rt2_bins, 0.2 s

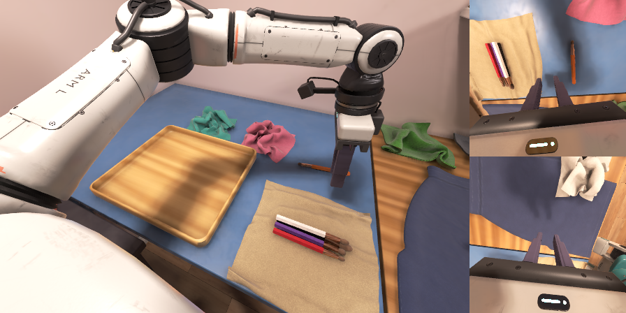R 476 -229 111, 0 0 -100, -99 -12 0, 30. L 520 5 68, 2 -15 -99, 98 21 -1, 32. Base. Head 32 42. Camera 141 44 398, 63 39 -67, 53 -85 0

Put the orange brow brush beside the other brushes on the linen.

0 128 128 128 128 128 128 196 157 123 122 121 127 132 192 128 128 128 128 128
